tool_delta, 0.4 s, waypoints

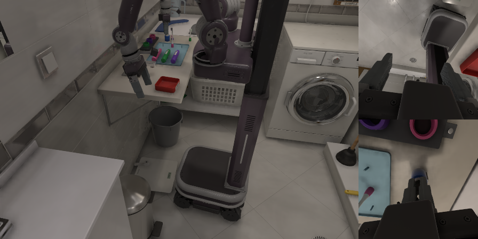R -85 569 1691, 0 100 1, -17 -1 99, 9. L -137 520 871, 27 96 -6, 18 1 98, 94. Base. Camera 1491, 0 62 79, 100 -1 0

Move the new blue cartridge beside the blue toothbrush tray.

R505489407497502503491 L500500500500500500501
